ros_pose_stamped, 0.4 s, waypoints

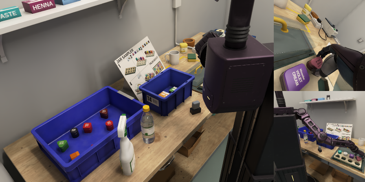R -206 -682 57, -5 -10 -99, -25 -96 11, 39, tips 12 13 104, 20 63 105, 5 64 105, -9 36 47, -18 35 42. Base. Camera 342 633 846, 3 -82 -57, -100 2 -9
pose: {position: {x: -0.2065, y: -0.6820, z: 0.0568}, orientation: {x: 0.990, y: -0.127, z: -0.018, w: 0.054}}
gripper: {position: 0.0385}
thumb: {thumb_x: 0.0124, thumb_y: 0.0125, thumb_z: 0.1040}
index: {index_x: 0.0204, index_y: 0.0630, index_z: 0.1048}
middle: {middle_x: 0.0052, middle_y: 0.0644, middle_z: 0.1051}
ring: {ring_x: -0.0088, ring_y: 0.0358, ring_z: 0.0466}
little: {little_x: -0.0185, little_y: 0.0355, little_z: 0.0424}
base: {forward: 0.0000, left: 0.0000, turn_left: 0.000}

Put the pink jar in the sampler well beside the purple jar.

pose: {position: {x: -0.2067, y: -0.6821, z: 0.0561}, orientation: {x: 0.990, y: -0.127, z: -0.018, w: 0.054}}
gripper: {position: 0.0540}
thumb: {thumb_x: 0.0125, thumb_y: 0.0027, thumb_z: 0.1042}
index: {index_x: 0.0204, index_y: 0.0734, index_z: 0.1050}
middle: {middle_x: 0.0052, middle_y: 0.0742, middle_z: 0.1054}
ring: {ring_x: -0.0089, ring_y: 0.0354, ring_z: 0.0480}
little: {little_x: -0.0183, little_y: 0.0350, little_z: 0.0439}
base: {forward: -0.0001, left: 0.0001, turn_left: 0.000}
